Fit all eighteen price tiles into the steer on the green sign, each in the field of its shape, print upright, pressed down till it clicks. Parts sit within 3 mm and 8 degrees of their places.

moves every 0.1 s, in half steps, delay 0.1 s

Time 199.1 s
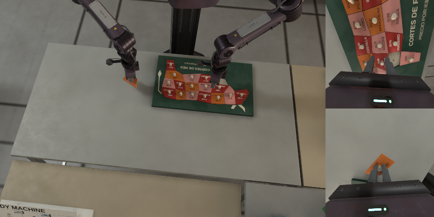C563 R468817453499600500480500598012e419721500 L570818447500600500527500596030e629715476

R631498510500484500500 L617490482500462500500
R631498510500484500500 L615496481500462500500
R631498510502484498500e594500418 L616500478500462500500
R632498512502484498500e606500425 L618500478500462500500
R631498510500484500500e614504434 L618498480500462500500e537500539
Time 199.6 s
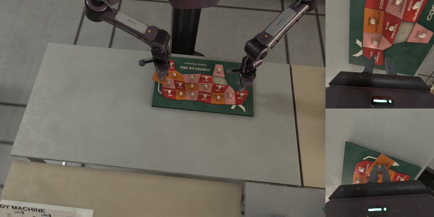C563 R504817455500600500466500594012e439721476 L602816441500600500492500600030e648715490

R630498512498484500500e621504444 L615498483500464498500
R630500512498484498500e630488457 L611498482500464498500
R629504510500486498500e628490469 L603500483500466500500
R629502508500486498500e627502482 L585496485500472498500
R627504511500484500500e628510494 L561498490500480498500
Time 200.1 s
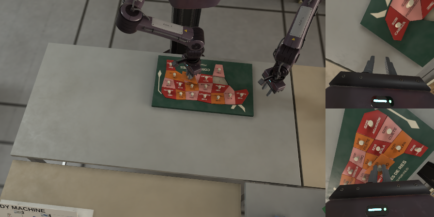C563 R541818458500600500453500588012e473720462 L633816435499600500458499591030e657715499

R621508512500484500500e626514507 L534498495500488498500
R613508512500486498500e612516514 L514498499500494500500
R594506508500488498500
R569506507498492498500 L498498502
R538504506498496498500
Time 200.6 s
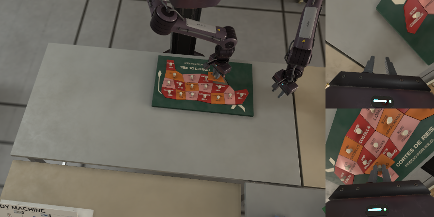C563 R573820460499600501441499581012e505723464 L643816433499600500448499586030e657715500

R517500502500498498500
hold
hold
hold
hold
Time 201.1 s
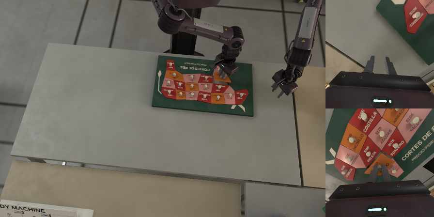C563 R579821460500600500440500580012e511724466 L643816433500600500449500586030e657716500

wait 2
R496498501 L495496503
R492500502
hold
L497498503
hold
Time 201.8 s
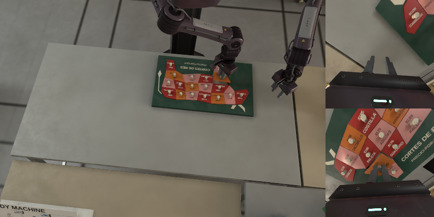C563 R578821460500600500440500580012e510724466 L643816433499600500449500586030e657715500

hold
R498508502
R498518502500498500500
R498520502
R496518501
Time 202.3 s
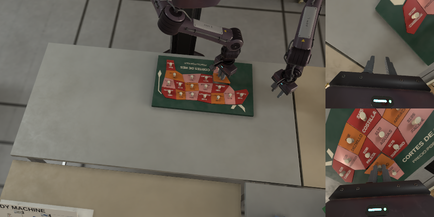C563 R579824460500600500439500579012e511725466 L642816433499600500449500586030e657715500

R496512501
hold
R498500502
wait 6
R498500500
R498502500
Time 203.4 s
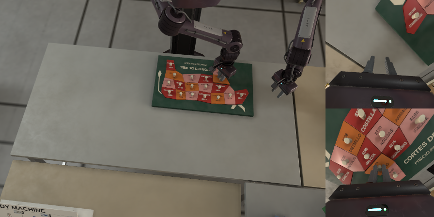C563 R579826460500600500439500579012e511727466 L642816433499600500449500586030e657715500

R498506502
R498510502
R498512502
R498514502
R498518502
